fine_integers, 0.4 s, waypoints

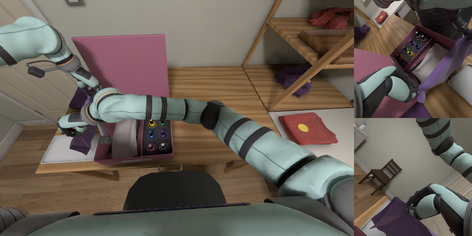R 302 319 231, -2 46 -89, -3 89 46, 0, tips 15 36 103, 20 47 105, 4 46 104. L 470 326 231, -2 46 -89, -3 89 46, 0, tips 12 -37 102, 15 -48 104, 4 -48 104. Base. Head -3 52. Camera 123 -1 590, 52 -3 -85, -5 -100 1
30159,31879,23099,553,-30351,-7418,0,1475,3609,10327,1972,4675,10525,392,4582,10390,47049,32646,23126,574,-30396,-7440,0,1239,-3676,10243,1520,-4822,10435,423,-4811,10433,0,0,0,-538,9079

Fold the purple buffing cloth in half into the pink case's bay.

30137,36580,19230,544,-30196,-8096,0,1599,5641,9310,1673,3197,9853,395,4081,10213,46882,37291,19313,581,-30252,-8049,0,1523,-5382,9422,1631,-3424,9851,426,-4377,10168,-2,4,0,-559,9075
